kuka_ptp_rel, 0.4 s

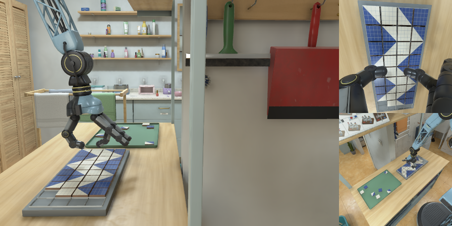R joints -5 45 0 113 0 16 0, 684 49 82, 10 1 -99, 99 7 10, 38, tips 0 -32 158, 30 122 159, 0 30 160, -30 125 157. Torso joints 665. Camera 1041 -839 364, -10 98 -18, 99 10 0

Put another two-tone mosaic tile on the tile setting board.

PTP_REL {A1 -11.13, A2 0.68, A3 -2.47, A4 -2.17, A5 2.50, A6 2.37, A7 8.48}
